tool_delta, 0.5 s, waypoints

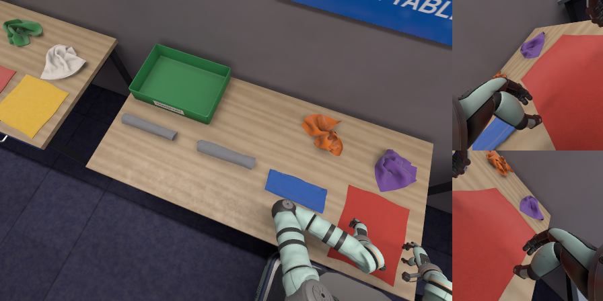R 686 1039 -46, 0 100 0, 39 0 92, 32, tips 13 17 104, 18 61 105, 4 62 105. L 498 1039 34, 0 100 0, -39 0 -92, 32, tips 12 -17 104, 18 -62 105, 3 -62 105. Base. Camera 1122, 0 94 34, 100 0 0

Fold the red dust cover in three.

R516487549500500499499t500500500i500500500 L478507548500500499501t500500500i500500500m500500500 B500500500
